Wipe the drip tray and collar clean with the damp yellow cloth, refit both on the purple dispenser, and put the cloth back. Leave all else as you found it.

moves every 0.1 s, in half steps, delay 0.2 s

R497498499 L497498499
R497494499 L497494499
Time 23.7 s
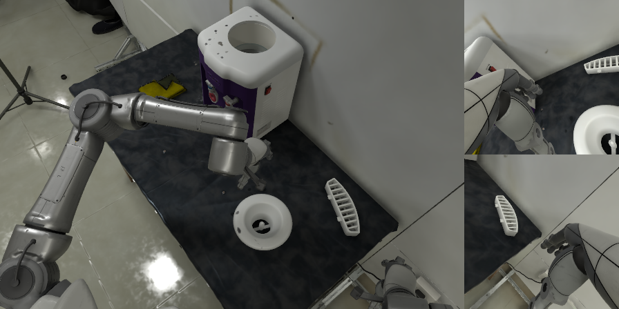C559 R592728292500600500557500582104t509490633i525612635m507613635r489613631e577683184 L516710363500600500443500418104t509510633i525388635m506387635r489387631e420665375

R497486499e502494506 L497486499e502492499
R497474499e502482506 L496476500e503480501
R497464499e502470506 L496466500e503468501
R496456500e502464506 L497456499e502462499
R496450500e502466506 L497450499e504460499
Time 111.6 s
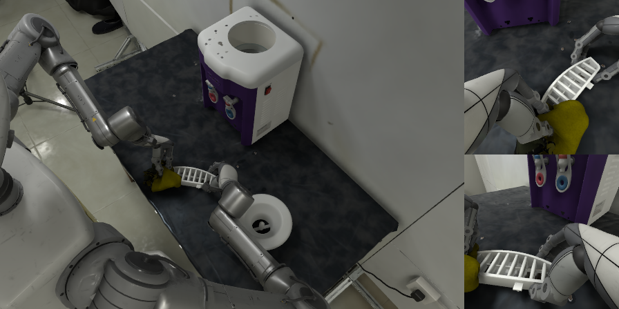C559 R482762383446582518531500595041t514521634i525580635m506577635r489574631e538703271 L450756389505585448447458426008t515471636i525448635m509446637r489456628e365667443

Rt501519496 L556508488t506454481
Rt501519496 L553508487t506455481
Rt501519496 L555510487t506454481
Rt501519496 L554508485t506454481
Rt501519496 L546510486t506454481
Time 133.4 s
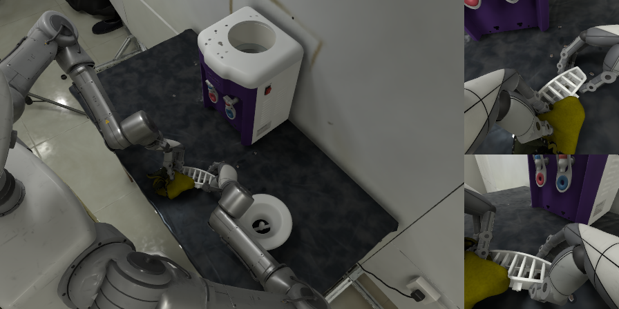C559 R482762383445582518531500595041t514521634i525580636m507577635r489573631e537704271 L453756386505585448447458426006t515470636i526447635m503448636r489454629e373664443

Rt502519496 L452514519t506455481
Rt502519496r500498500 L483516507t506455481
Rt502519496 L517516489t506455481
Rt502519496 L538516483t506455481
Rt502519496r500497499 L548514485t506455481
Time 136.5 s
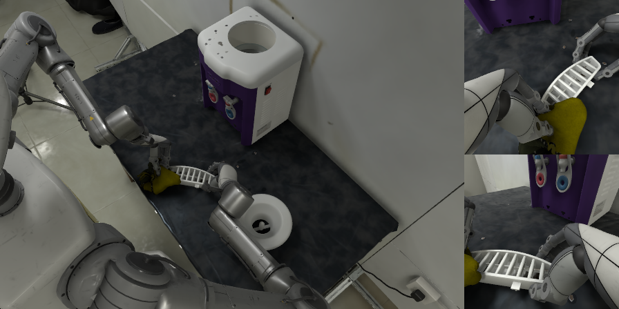C559 R482762383446582518531500595040t514522634i525580636m507577635r489573631e537704271 L443756390505585448447458426006t515470636i526447635m503448636r489454628e361665443

Rt501519496r500498500 L498476501t506456481
Rt501519496 L501460504493498494500t505459484i494519491m503512494
Rt501519496 L509452507486496491500t505464487i495516493m503510495r500499501
Rt501519496r500497499 L511464511476492484500t504471491i496512495m502509496r500498501
Rt501519496 L512478513470490478500t503474493i498511496m499508496e446490494
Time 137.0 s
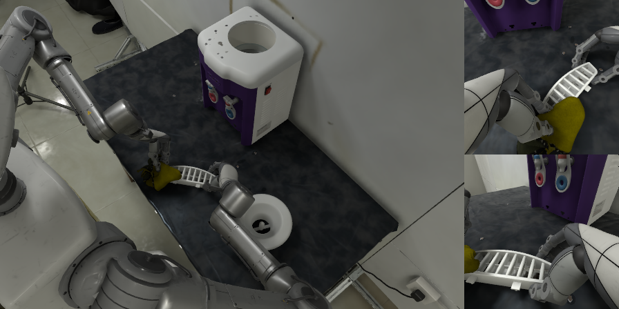C559 R482762383446582518531500595040t514522634i525580636m507577635r489573631e538704271 L445748391508582444447456428007t515470636i525447635m506446637r489453630e357660444

Rt501519496 L510488515464490476500t504472491i498512495m499509495
Rt501519496r500498500 L511490517464488474500t504468489i496514494m499510494
Rt501519496 L511494517465488473500t505464487i495514493m500511494r500501500
Rt501519496 L512494514466488475500t505461485i496517492m499512494
Rt501519496r500497499 L514494514464488476500t506457483i496519491m499513494r500501499
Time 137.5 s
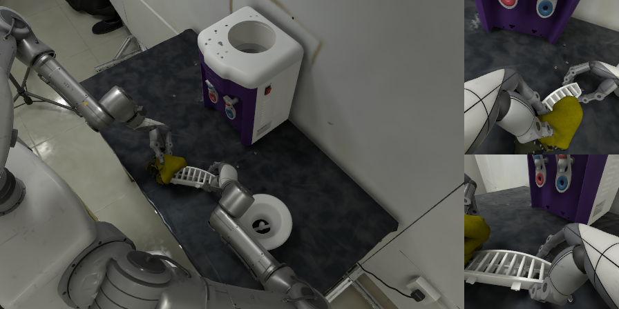C559 R482762383446582518531500595040t514521634i525579636m507577635r489573632e538704271 L449743395531557424443447437008t515471636i523448635m507446636r489452630e343662440

Rt501519496 L516494513464488476500t506454481i495520490m499514493r500501499
Rt501519496 L515496511467488477500t506455481
Rt501519496 L513498510472490479500t506455481m496513493
Rt501519496 L509498507478492483500t506455481
Rt501519496 L506496504485494489500t506455481
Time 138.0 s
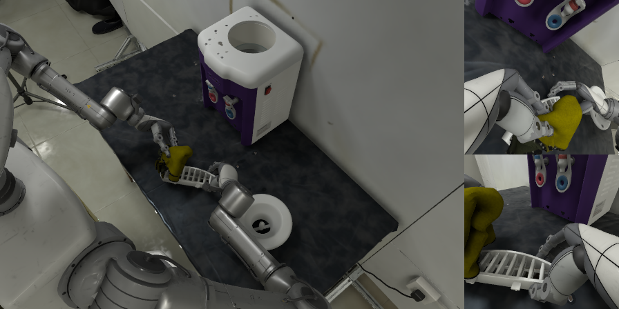C559 R482762383446582518531500595040t514521634i525579636m507577635r489572631e538704271 L454740398548521415436442449007t515471636i525448635m508446636r489452629e338671437

Rt501519496 L502498499493496494500t506458483i495518491
Rt501519496 Lt504466488i496514494m498510495r500499501
Rt501519496 Lt503473492i497510496m499508496r500498501
Rt501519496 Lt503473492
Rt501519496 Lt503473492i496510496
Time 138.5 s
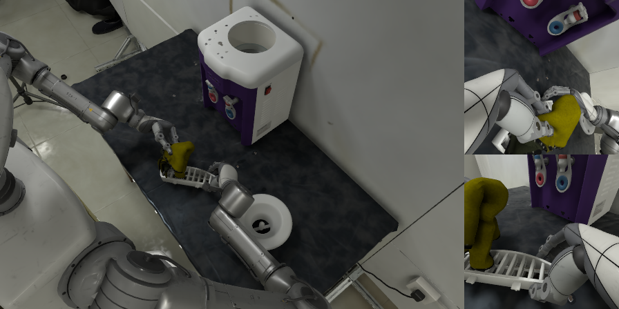C559 R482762383446582518531500595040t514521634i525579636m507577635r489572631e538704271 L455739399551515415435442451008t515471636i526448635m507445637r489452630e337674435

Rt501519496 Lt503473492
Rt501519496 Lt503473492m498509496
Rt501519496 Lt503473492
Rt501519496 Lt503473492
Rt501519496 Lt504471491i497512495
Rt501519496 L499498498498500501500t504467489i497514494m499511495
Rt501519496 Lt505464487i496515493m499512494
Rt501519496 Lt504467489i495513495m499511495
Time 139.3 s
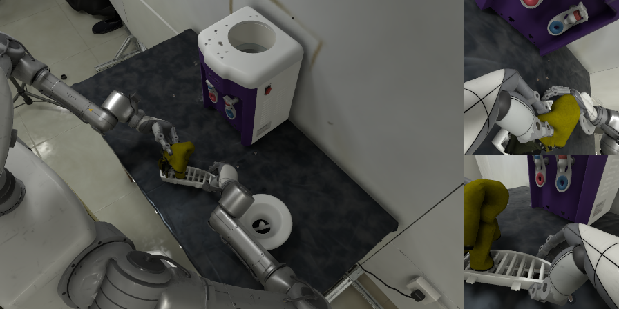C559 R482762383446582518531500595040t514521634i525579636m507577635r489572631e538704271 L455740399551515415435442451008t515471636i525447635m507445637r489451630e337674435

Rt501519496 Lt503473492i494508497m499509496
Rt501519496 Lt503473492
Rt501519496 Lt503473492
Rt501519496m500495499 Lt504471491i496511495m500510495
Rt501519496 Lt504468490i496514494m500511495
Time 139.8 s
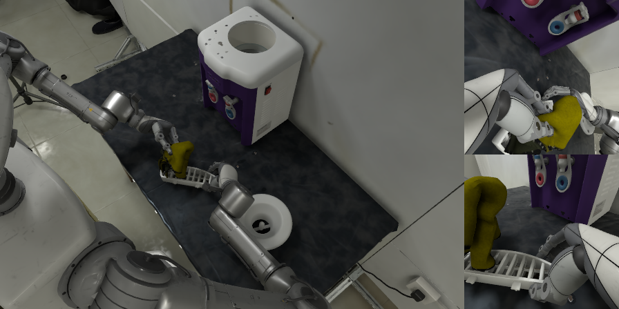C559 R482762383446582518531500595040t514521634i525579636m507577635r489572631e538704271 L455739399551515415435442451008t515471636i526447635m506445637r489451630e337674436

Rt501519496 Lt505465488i495515493m500512494r500501500
Rt501519496 L499498496t504465487
Rt501519496 Lt504465487i493512494
Rt501519496 Lt505461485i492514493m497513493r500501499
Rt501519496 Lt505459483i491516492r500502499
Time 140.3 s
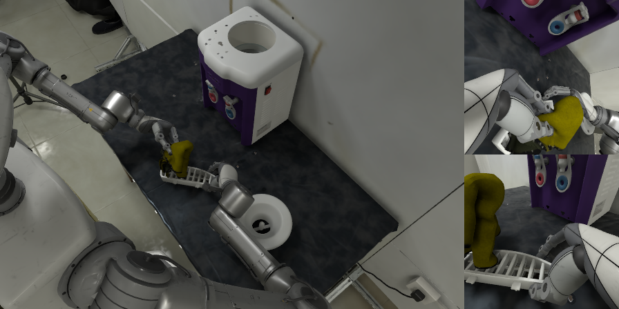C559 R482762383446582518531500595040t514521634i525579636m507577635r489572631e538704271 L455739399551515415435441451007t515470636i528449635m509445637r489451630e337674436

Rt501519496 Lt506456481i491518491m497515492
Rt501519496 Lt505461485i493516492m498513493r500501500
Rt501519496 Lt505463486
Rt501519496 Lt505460484i494518491m499514493
Rt501519496 Lt505464487i494516493m497512494
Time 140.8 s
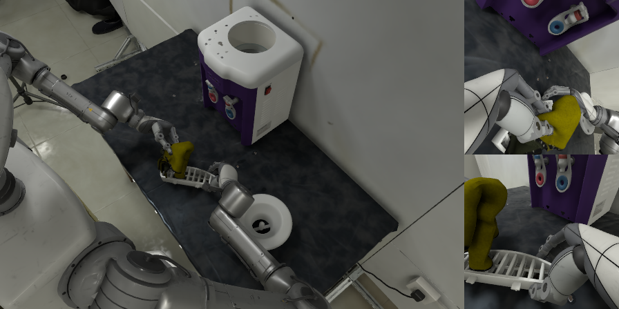C559 R482762383446582518531500595040t514521634i525579636m507577635r489572631e538704271 L455739399551515415435442451007t515469636i526448635m508445637r489452630e337674435

Rt501519496 Lt503472491i496511495m496510495r500499500
Rt501519496 Lt503474493i497510496m496509496
Rt501519496 Lt503474493
Rt501519496 Lt504472491i496512495m499510495
Rt501519496 Lt504468489i495513494m500511494
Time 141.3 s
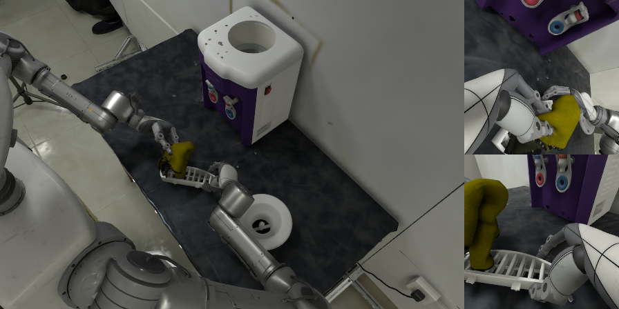C559 R482762383446582518531500595040t514521634i525579636m507577635r489572631e538704271 L455739399551515415435442451008t515470636i526447635m506444637r489451630e337674435

Rt501519496 Lt504465487i495515493m499513493r500501500
Rt501519496 Lt505462485i497519491
Rt501519496 Lt505459483i495520490m499514492r500502499
Rt501519496 Lt504466488i493514494m501512494r500501500
Rt501519496 Lt503473491i496511495m501510495r500499500
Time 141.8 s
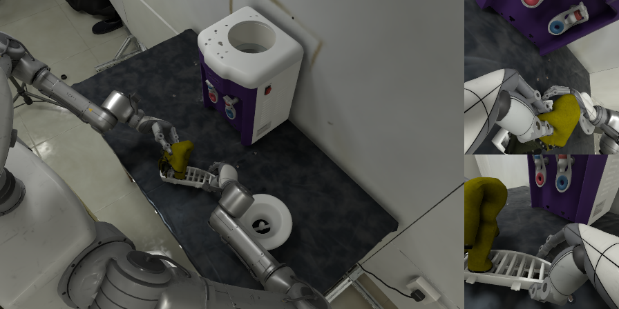C559 R482762383446582518531500595040t514521634i525579636m507577635r489572631e538704271 L455739399551515415435442451007t515469636i527447635m504444637r489451630e337674435

Rt501519496 Lt504469490i494512495m500511495
Rt501519496 Lt504465488i493512495m501512494r500501500
Rt501519496 Lt504472491i495510496m501510495r500500501
Rt501519496 Lt504471491i496512495m500511495
Rt501519496 Lt503474492i498511495m498510495
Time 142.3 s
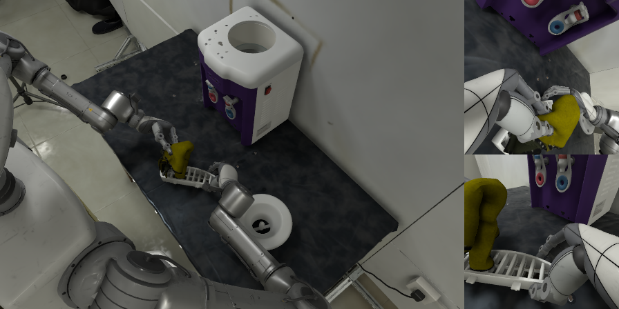C559 R482762383446582518531500595040t514521634i525579636m507577635r489572631e538704271 L455739399551515415435442451007t515469636i525447635m507444637r489451630e337674435

Rt501519496 Lt503474492
Rt501519496 Lt503472491r500500499
Rt501519496 Lt503473492
Rt501519496 Lt503474492i495510496
Rt501519496 Lt503474492
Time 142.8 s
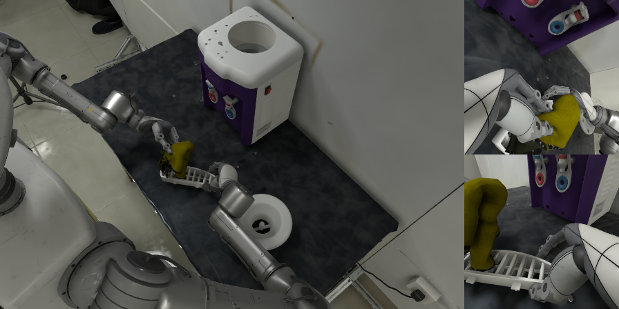C559 R482762383446582518531500595040t514521634i525579636m507577635r489572631e538704271 L455739398551515415435442451008t515469636i527447635m506444637r489451630e337674435

Rt501519496 Lt503474492
Rt501519496 Lt503473492i496512495
Rt501519496 Lt504469490i496514494m500512494
Rt501519496 L500502500t504466488i496516493m499513494r500501500
Rt501519496 L500510506t505462485i496518491m498514493
Rt501519496 L503514512t504469490i496514494m499511495
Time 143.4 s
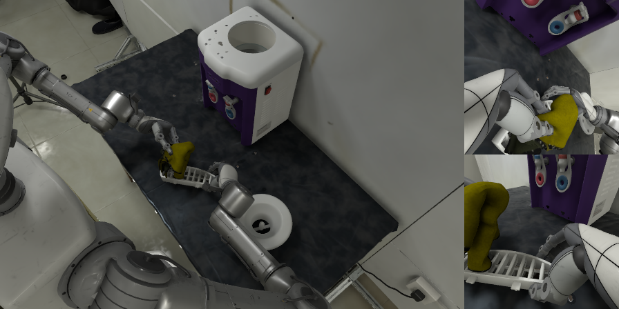C559 R482762383446582518531500595040t514521634i525579636m507577635r489572631e538704271 L455740399551515415435442451008t515469636i524446636m508444637r489451630e337674435

Rt501519496 L504512520t503473491i496511495m502510495
Rt501519496 L505508524t504469490i497515494m502511495
Rt501519496 L505502524t504466488i498517493m500512494
Rt501519496 Lt504469490i498515494m500511494
Rt501519496 L497498488t503473492i498512495m499510495
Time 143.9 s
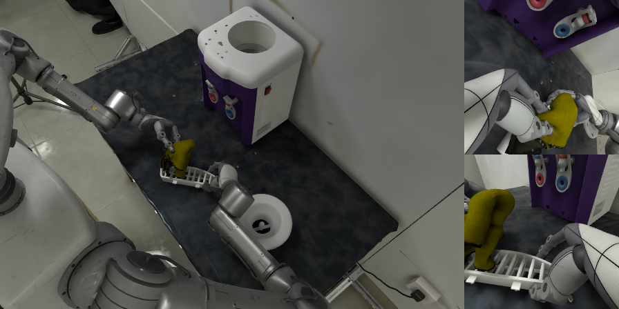C559 R482762383446582518531500595040t514521634i525579636m507577635r489572631e538704271 L456743404551514415435442451008t515469636i523446636m506444638r489451630e341672438

Rt501519496 L492498469t504469490i495512495m498511494
Rt501519496 L491498462t504466487i495515493m498512493
Rt501519496 L495498476t504469489i495513494m499512494
Rt501519496 L500498504t504466488i494514494m499513494
Rt501519496 L506498526t503473492i494510496m500511495
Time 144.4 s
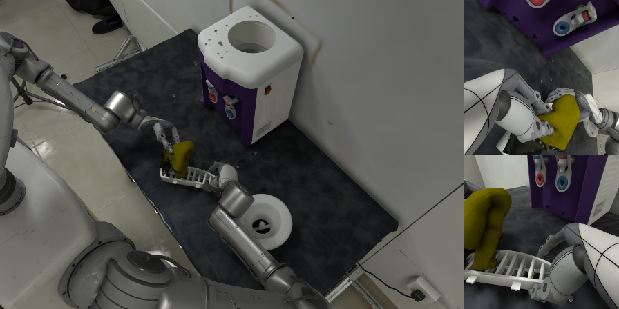C559 R482762383446582518531500595040t514521634i525579636m507577635r489572631e538704271 L455743399551515415435441451007t515469636i528448635m506444637r489451630e338675435

Rt501519496 L507500534t503473492
Rt501519496 L504498520t504469490i499515494m500511494
Rt501519496 L499498492t503472491i497512495
Rt501519496 L494498468t504469489i496513494
Rt501519496 L491498461t504465488i496515493m498512494
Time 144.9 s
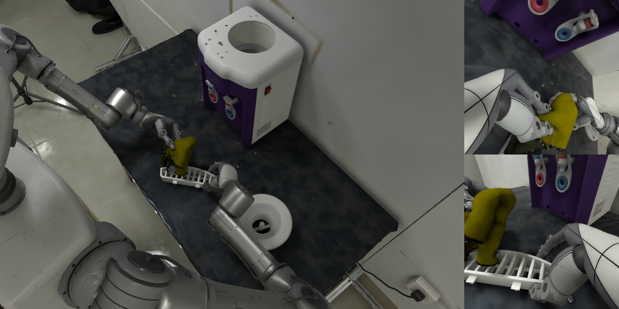C559 R482762383446582518531500595040t514521634i525579636m507577635r489572631e538704271 L456743405551515415435442451007t515469636i524447635m508444638r489451630e341672437

Rt501519496 L493498477t505462486i496518492m497513493r500501499
Rt501519496 L500498506t504469490i498514494m498511495
Rt501519496 L505498524t504469490m499512494
Rt501519496 L506500526t503473492i497511496m500511495r500499501
Rt501519496 L505498517t504469490i499514494m499512494
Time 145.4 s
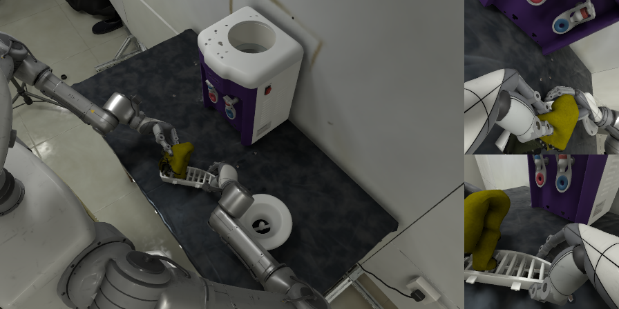C559 R482762383446582518531500595040t514521634i525579636m507577635r489572631e538704271 L455743401551515415435442451007t515469636i524447635m506444638r489452630e340673437

Rt501519496 Lt504465488i497516493r500501500
Rt501519496 Lt504472491i496510496m499511495r500501500
Rt501519496 Lt504470490m499511494
Rt501519496 Lt504467489i494511495m499512494
Rt501519496 Lt503474492i495508496m499510495r500499500
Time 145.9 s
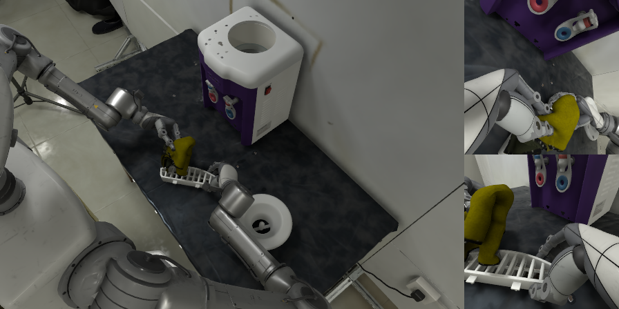C559 R482762383446582518531500595040t514521634i525579636m507577635r489572631e537704271 L456743404551515415435441451007t515470636i527449635m506444638r489452630e341671438

Rt501519496 Lt503474492i497509496m499510495
Rt501519496 Lt504471490i498513494m499511494
Rt501519496 Lt504467489i496515494m499512494r500501500
Rt501519496 Lt503474492i496510496m499510495r501500500
Rt501519496 Lt503475492i495509496
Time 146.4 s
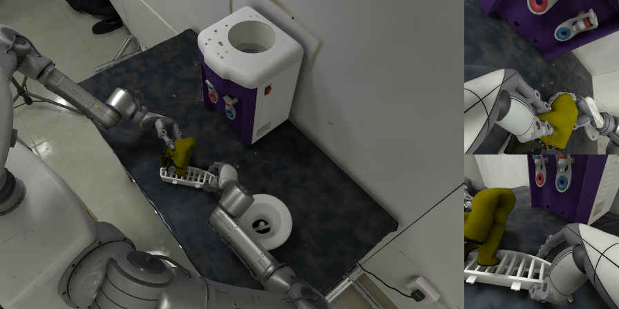C559 R482762383446582518531500595040t514521634i525579636m507577635r489572631e537704271 L456743404551515415435442451007t515469636i526448635m506444638r489451630e341672438

Rt501519496 Lt503474492
Rt501519496 Lt503473491i496511495r499500500
Rt501519496 Lt504469490i496513494m500512494
Rt501519496 Lt504466488i495515493m500513493r500501499
Rt501519496 Lt505463486i495517492m500514493r500502499
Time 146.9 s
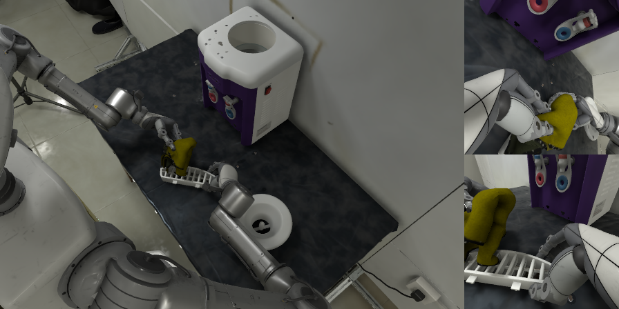C559 R482762383446582518531500595040t514521634i525579636m507577635r489572631e538704271 L456743404551515415435442451007t515469636i526447635m506444638r489451630e341672438

Rt501519496 Lt504465487i492513494m500513493r500501500
Rt501519496 Lt503474492i494509496m500511495r500499500
Rt501519496 Lt503475492m499510495
Rt501519496 Lt503472491i494510496m498511495r500501500
Rt501519496 Lt503475493i496510496m499510495r500499500
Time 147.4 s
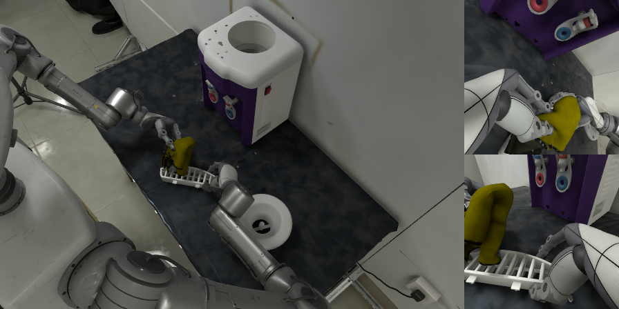C559 R482762383446582518531500595040t514521634i525579636m507577635r489572631e538704271 L456743404551515415435442451007t515469636i526447635m507444638r489450630e341671438

Rt501519496 Lt503474492i496511495m499511495r501500500
Rt501519496 Lt503473491i496511495
Rt501519496 Lt503475493i498511496r500499500
Rt501519496 Lt504472491i498513495m500511494r499500500
Rt501519496 Lt504469490i497514494m500512494
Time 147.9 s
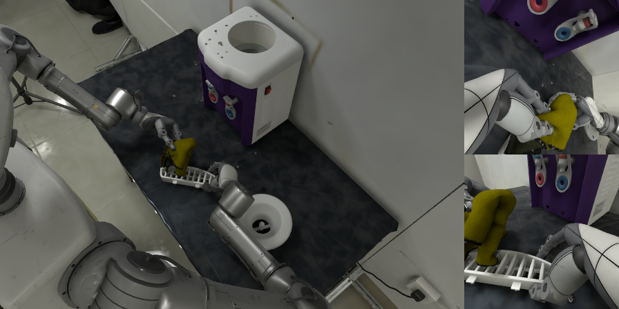C559 R482762383446582518531500595040t514521634i525579636m507577635r489572631e538704271 L456743404551515415435442451008t515469636i525447635m506444638r489450630e341672438

Rt501519496 Lt503472491i496512495m499511494
Rt501519496 L499498498t504469490i495511495m499512494
Rt501519496 Lt504465487i494512494m499513493r500501500
Rt501519496 Lt505462486i493514493m499514493r500502499
Rt501519496 Lt505460483i494518491m498515492
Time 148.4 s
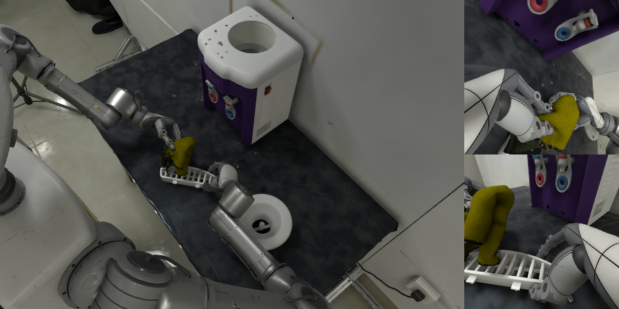C559 R482762383446582518531500595040t514521634i525579636m507577635r489572631e538704271 L456743404551515415435441451007t515469636i526448635m508444638r488450630e341671438

Rt501519496 Lt504468489i496515494m497512494r500501500
Rt501519496 Lt503474492i496511496m496511495r500499500
Rt501519496 Lt503475493m497510495
Rt501519496 Lt504471490i498513494m500512494r501500500
Rt501519496 Lt504467489i497515494
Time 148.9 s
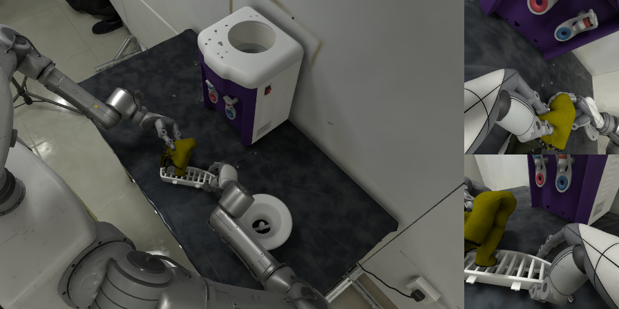C559 R482762383446582518531500595040t514521634i525579636m507577635r489572631e538704271 L456743404551515415435442451008t515469636i523447635m506444638r488450630e341672438

Rt501519496 Lt505463486i497517493m499514493r500501500
Rt501519496 L497496493506502504500t504466487i496514493m498513493
Rt501519496 L495492487514504507500t505463486i494514493m498514493r500501499
Rt501519496 L493488481521504515500t505460484i494516492m498515492r500502499
Rt501519496 L492486475528506521500t506457481i494518490m497516491
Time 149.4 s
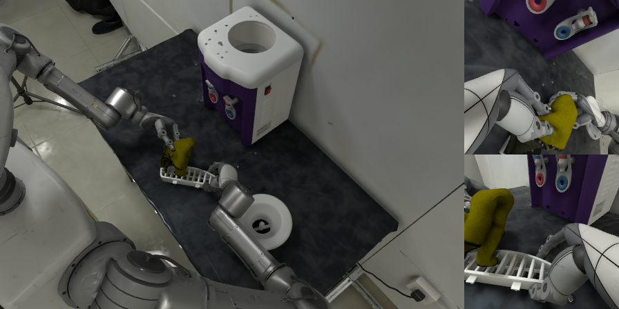C559 R482762383446582518531500595040t514521634i525579636m507577635r489572631e538704271 L456742403549520415436442449006t515469636i525449635m508444638r489451630e341670438

Rt501519496 L491484471533506523500t506457481i494520490
Rt501519496 L490484470534508525500t506457481e520466513
Rt501519496 L493488471533508523500t506458481e535462518
Rt501519496 L494492474533508523500t506458481
Rt501519496 L494498479527506519500t506458481
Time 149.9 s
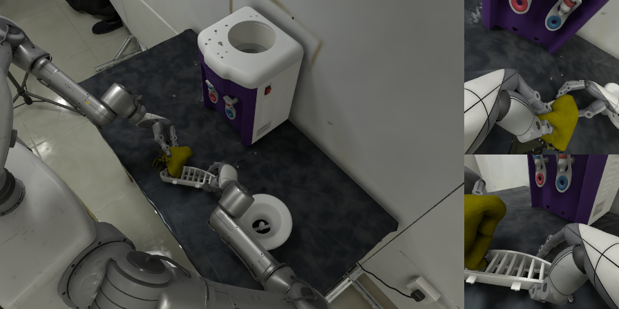C559 R482762383446582518531500595040t514521634i525579636m507577635r489572631e538704271 L453740397537553424446446436006t515468636i525448635m509443638r489451630e343663440

Rt501519496 L495504483519504516500t506458481
Rt501519496m499495499 L494516485510504509500t505459482i494519490m496516491
Rt500519496 L494528485t505460483i494519491
Rt500519496 L494536491t505463485i494517492m498515492
Rt500519496 L494538496501500502500t505460483i494519490m500516491
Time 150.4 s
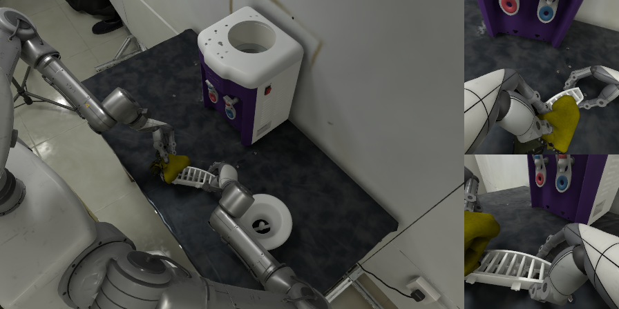C559 R482762383446582518531500595040t514521634i525579636m506577635r489572631e538704271 L451744393527568432449450430006t515467635i525447635m505443638r489452630e349663442

Rt500519496 L494538496t505458482i493519490
Rt500519496 L496534495t505460483i493518491m495515492
Rt500519496 L499522496t506458481i493520490
Rt500519496 Lt506458481
Rt500519496 Lt506458482
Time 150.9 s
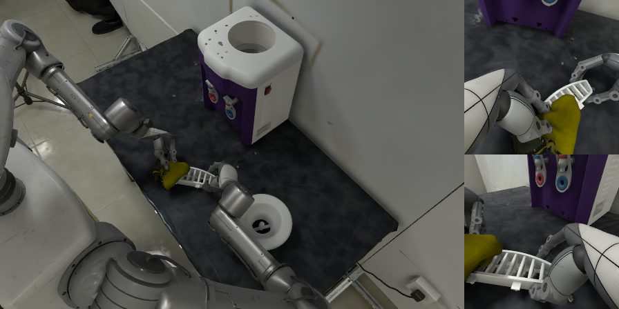C559 R482762383446582518531500595040t514521634i525579636m506576635r489572631e537704271 L450753392527568432450450430006t515468635i526448635m510444638r489453629e349670440

Rt500519496 L497502499t506458481m496516491
Rt500519496 Lt506458481
Rt500519496 Lt506458481
Rt500519496 Lt506458482
Rt500519496 Lt506458482
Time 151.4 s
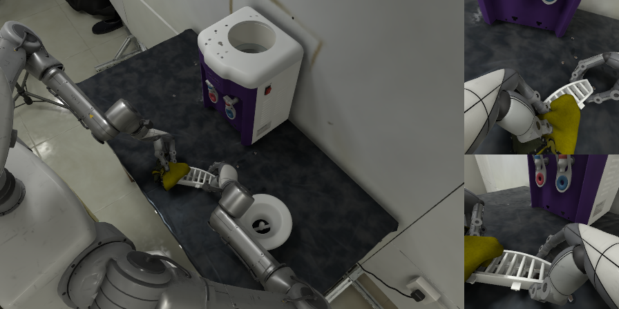C559 R482762383446582518531500595040t514521634i525579636m506576635r489572631e537704271 L450754392527568432449450430005t515467636i526448635m503445637r489454629e349671440

Rt500519496 Lt506458482
Rt500519496 Lt506458481
Rt500519496 Lt506458481
Rt500519496 L497504499t506458481
Rt500519496 L499506498t506458482
Rt500519496 L519506499t506458482
Rt500519496 L544504502500498500500t506458481r500499501
Rt500519496 L558504500t506458481
Rt500519496 L559504498t506458482
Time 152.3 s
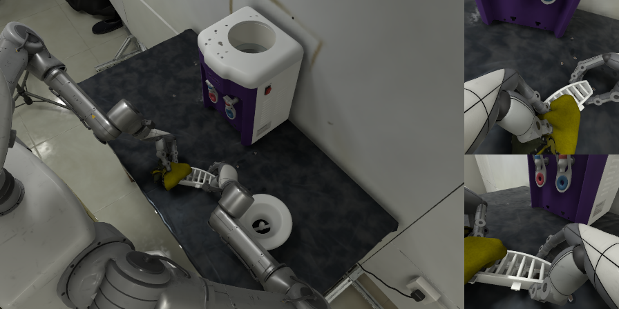C559 R482762383446582518531500595040t514521634i525579636m506576635r489572631e538704271 L454754393527568432449450430005t515468636i526448635m503446637r489454628e353672440

Rt500519496 L558504494t506458482
Rt499519496 L559504491t506458482
Rt499519496 L558504490t506458482
Rt499519496 L555504487t506458482
Rt499519496 L521504494t506458482
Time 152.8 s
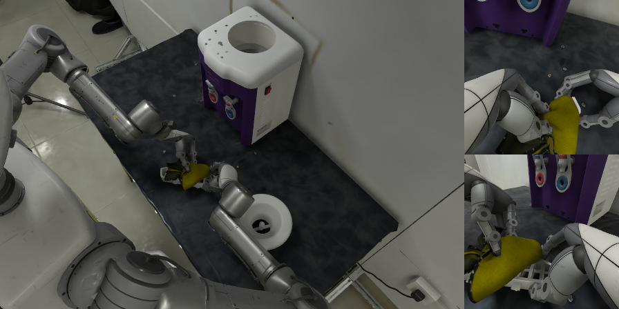C559 R482762383446582518531500595040t514521634i525579636m506576635r489572631e538704271 L470754392527568432449450430005t515468636i526448635m503446637r489454629e368675441

Rt499519496 L475506503t506458482
Rt502519496m501494498 L447506508t506458482
Rt502519496 L440506507t506458482
Rt502519496 L439508503t506458482
Rt502519496 L440508500t506458482
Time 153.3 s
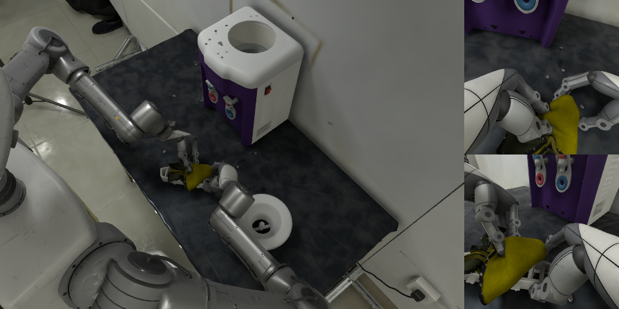C559 R482762383446582518531500595040t514521634i525579636m507576635r489572631e537704271 L466754393527569433449451429005t515468636i526448635m503446637r489454629e363675441

Rt502519496 L438508497t506458482
Rt502519496 L437508493t506458482
Rt502519496 L437508493t506458482
Rt502519496 L442508495t506458482
Rt502519496 L477508496t506458482
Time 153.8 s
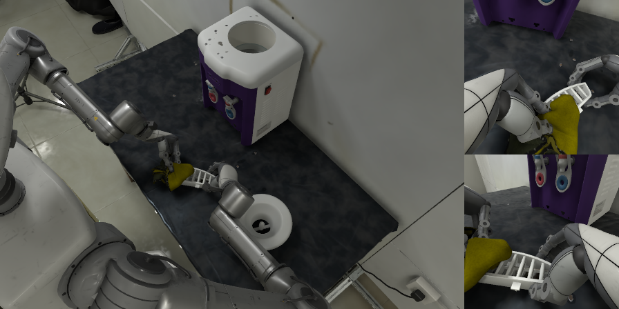C559 R482762383446582518531500595040t514521634i525579636m507576635r489572631e537704271 L450754392528569433449451429005t515468636i526448635m503446637r489454629e347674439

Rt502519496 L521508498t506458482
Rt502519496 L549508500t506458482
Rt502519496 L559506502t506458482
Rt502519496 L558506500t506458482
Rt502519496 L558506498t506458482
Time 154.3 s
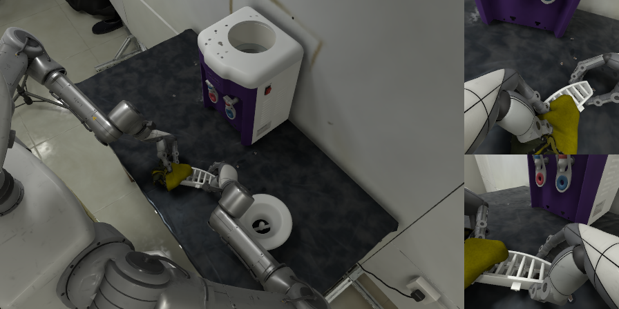C559 R482762383446582518531500595040t514521634i525579636m507576635r489572631e538704271 L457755393527568432450450429005t515468636i526448635m503447636r489455628e352675439

Rt502519496 L556504495t506458482
Rt502519496 L555504493t506458482
Rt502519496 L555506491t506458482
Rt502520496 L551506488t506458482
Rt502519496 L517506493t506458482
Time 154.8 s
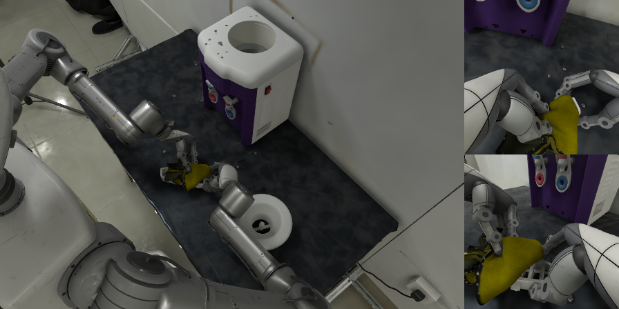C559 R482762383446582518531500595040t514521634i525579636m507576635r489572631e538704271 L471755392527568432450450430005t515468636i526448635m503447636r489455628e367677440

Rt502519496 L475506502t506458482
Rt502519496 L447508508t506458482
Rt502519496 L438508507t506458482
Rt502519496 L439508503t506458482
Rt502519496 L440508500t506458482
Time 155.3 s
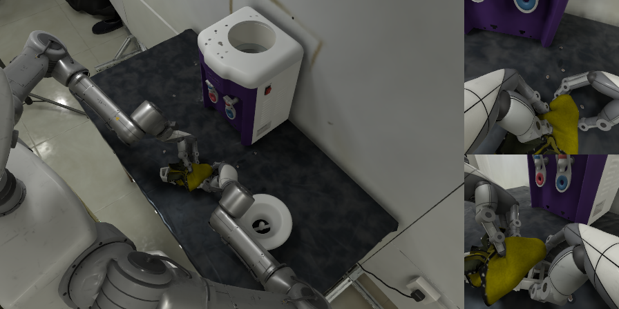C559 R482762383446582518531500595040t514521634i525579636m507576635r489572631e537704271 L466755393527569433449451429005t515468636i526448635m503446637r489454629e361678440

Rt502519496 L438508497t506458482
Rt502519496 L437510493t506458482
Rt502520496 L437510493t506458482
Rt502520496 L442508495t506458482
Rt502519496 L477508496t506458482
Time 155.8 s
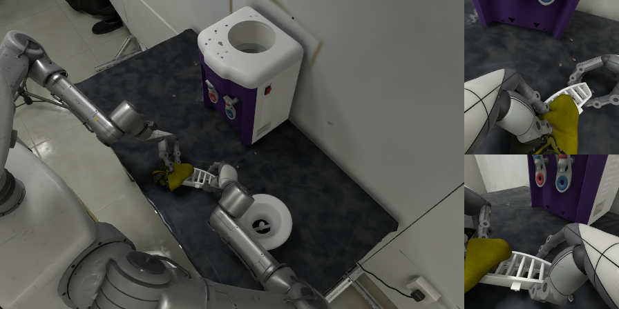C559 R482762383446582518531500595040t514521634i525579636m507576635r489572631e537704271 L450755392528569433449451429005t515468636i526448635m503446637r489454629e346676437

Rt502519496 L521508498t506458482
Rt502520496 L549508500t506458482
Rt502520496 L559508502t506458482
Rt502520496 L559506502t506457481
Rt502519496 L558506498t506457481
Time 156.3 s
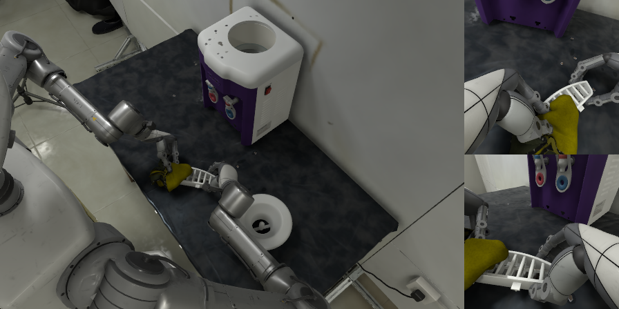C559 R482762383446582518531500595040t514521634i525579636m507576635r489572631e538704271 L455755393527568432450450429004t515468636i526448635m503447636r489455628e351677438

Rt502519496 L556506495t506458481
Rt502520496 L555506493t506458481
Rt502520496 L554506489t506458482
Rt502520496 L551506486t506457481
Rt502520496 L517506493t506457481
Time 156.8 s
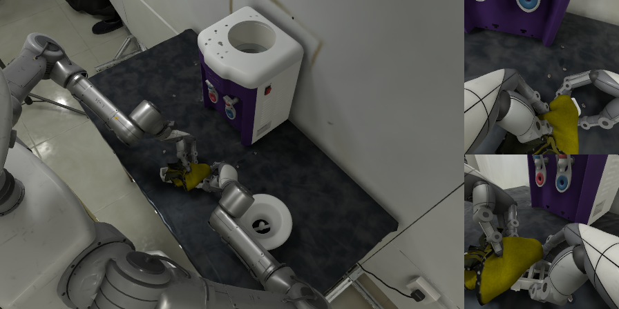C559 R482762383446582518531500595040t514521634i525579636m507576635r489572631e538704271 L471755392527568432450450430005t515468636i526448635m503447636r489455628e365680439

Rt502520496 L475506503t506457481
Rt502520496 L447508508t506458482
Rt502520496 L438508507t506458482
Rt502520496 L439508503t506458482
Rt502520496 L440510500t506458482
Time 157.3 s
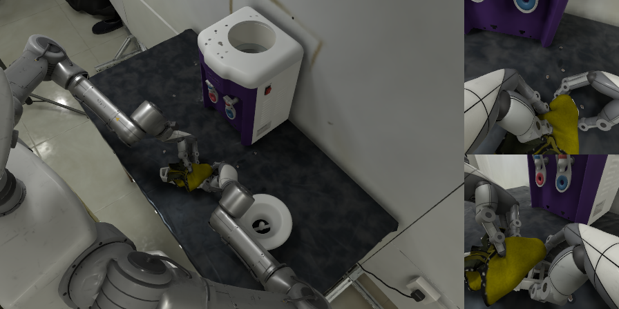C559 R482762383446582518531500595040t514521634i525579636m507576635r489572631e538704271 L466755393527569433449451429005t515468636i526448635m503447637r489455628e360680439

Rt502520496 L438510497t506458482
Rt502520496 L437510493t506458482
Rt502520496 L437510493t506458482
Rt502520496 L439510494t506458482
Rt502520496 L457510496t506458482
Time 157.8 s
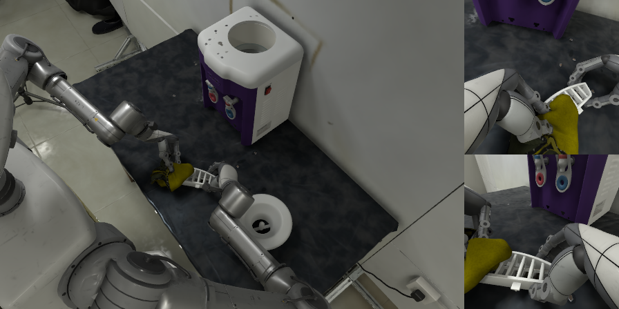C559 R482762383446582518531500595040t514521634i525579636m507576635r489572631e537704271 L451755392528569433449451429005t515468636i526448635m503447637r489455628e345678436

Rt502520496 L480510497t506458482
Rt502520496 Lt506458482
Rt502520496 Lt506458482
Rt502520496 Lt506457482
Rt502520496 Lt506457482
